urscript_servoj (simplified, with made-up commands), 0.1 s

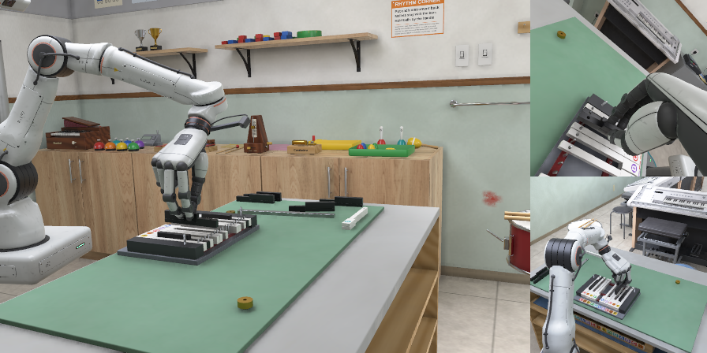R joints -6 21 92 -67 103 87, 592 -82 110, -3 -1 -100, -26 -96 2, 6, tips 21 52 177, 33 79 179, 9 81 177, -14 60 80, -31 60 72. Torso joints 385. Base. Camera 999 -1211 387, -19 97 -17, 98 18 -4
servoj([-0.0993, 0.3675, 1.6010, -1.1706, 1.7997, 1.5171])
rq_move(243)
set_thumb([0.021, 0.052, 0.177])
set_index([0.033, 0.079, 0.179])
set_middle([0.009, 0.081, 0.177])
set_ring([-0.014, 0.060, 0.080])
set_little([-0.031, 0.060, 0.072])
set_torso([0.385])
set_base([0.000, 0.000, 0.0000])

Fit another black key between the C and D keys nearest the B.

servoj([-0.0926, 0.4000, 1.5795, -1.1727, 1.8462, 1.5284])
rq_move(255)
set_thumb([0.023, 0.073, 0.169])
set_index([0.031, 0.067, 0.174])
set_middle([0.008, 0.072, 0.173])
set_ring([-0.015, 0.061, 0.080])
set_little([-0.031, 0.059, 0.073])
